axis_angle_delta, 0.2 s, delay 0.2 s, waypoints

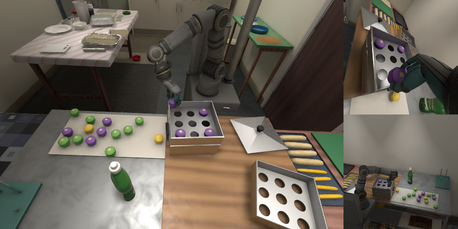R 323 -218 1068, 0 -1 -100, 68 73 -1, 27, tips 13 13 104, 13 66 105, 5 38 54. Base. Camera 864 -237 1554, -69 2 -73, -2 100 4

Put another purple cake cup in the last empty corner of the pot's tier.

position: 0.2 2.6 -3.8; rotation: 0.12 0.02 0.99 4.5; gripper: 1.1; thumb: 0.0 0.7 -0.1; index: 0.1 -0.7 -0.1; middle: 0.0 0.0 0.0
